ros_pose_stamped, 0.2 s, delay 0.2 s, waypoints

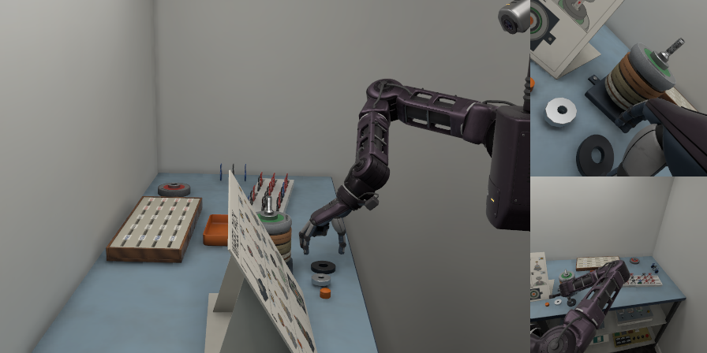R 457 -62 949, 1 0 -100, 99 17 1, 65, tips 13 1 105, 20 79 106, 5 78 106, -8 34 55, -18 33 50. Base. Camera 369 1329 1492, 15 -95 -26, -99 -16 2
pose: {position: {x: 0.4566, y: -0.0624, z: 0.9486}, orientation: {x: 0.646, y: 0.764, z: 0.002, w: 0.003}}
gripper: {position: 0.0651}
thumb: {thumb_x: 0.0126, thumb_y: 0.0006, thumb_z: 0.1046}
index: {index_x: 0.0198, index_y: 0.0787, index_z: 0.1055}
middle: {middle_x: 0.0049, middle_y: 0.0780, middle_z: 0.1058}
ring: {ring_x: -0.0080, ring_y: 0.0340, ring_z: 0.0554}
little: {little_x: -0.0179, little_y: 0.0328, little_z: 0.0499}
base: {forward: 0.0000, left: 0.0000, turn_left: 0.000}

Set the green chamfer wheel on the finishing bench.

pose: {position: {x: 0.4561, y: -0.0617, z: 0.9622}, orientation: {x: 0.642, y: 0.766, z: 0.002, w: 0.002}}
gripper: {position: 0.0650}
thumb: {thumb_x: 0.0126, thumb_y: 0.0008, thumb_z: 0.1046}
index: {index_x: 0.0198, index_y: 0.0795, index_z: 0.1054}
middle: {middle_x: 0.0049, middle_y: 0.0778, middle_z: 0.1058}
ring: {ring_x: -0.0080, ring_y: 0.0340, ring_z: 0.0557}
little: {little_x: -0.0178, little_y: 0.0328, little_z: 0.0500}
base: {forward: -0.0001, left: 0.0008, turn_left: 0.000}
